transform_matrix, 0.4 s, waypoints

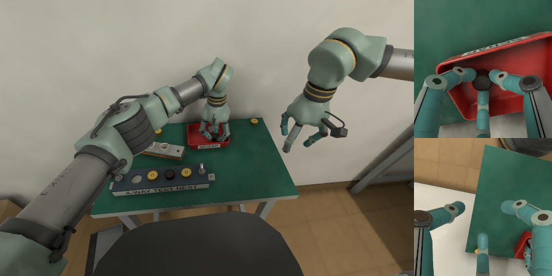R 419 -307 126, 0 0 -100, 35 94 0, 59, tips 0 -37 147, 33 19 147, -32 18 146. L 568 -108 25, 0 0 -100, -21 98 0, 24, tips 0 18 146, 18 -9 146, -19 -10 146. Base. Camera 106 -14 503, 68 -9 -72, -14 -99 0
right matrix: -0.938 0.347 0.000 0.419 0.347 0.938 0.004 -0.307 0.002 0.004 -1.000 0.126; gripper: 0.059; thumb: 0.000 -0.037 0.147; index: 0.033 0.019 0.147; middle: -0.032 0.018 0.146
left matrix: -0.979 -0.206 0.001 0.568 -0.206 0.979 0.004 -0.108 -0.002 0.003 -1.000 0.025; gripper: 0.024; thumb: 0.000 0.018 0.146; index: 0.018 -0.009 0.146; middle: -0.019 -0.010 0.146
base: 0.000 0.000 0.000

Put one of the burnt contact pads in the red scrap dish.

right matrix: -0.938 0.347 0.000 0.419 0.347 0.938 0.004 -0.306 0.001 0.004 -1.000 0.126; thumb: 0.000 -0.038 0.147
left matrix: -0.983 -0.182 0.000 0.568 -0.182 0.983 0.005 -0.107 -0.001 0.005 -1.000 0.037; gripper: 0.031; thumb: 0.000 0.023 0.147; index: 0.022 -0.011 0.146; middle: -0.022 -0.012 0.146
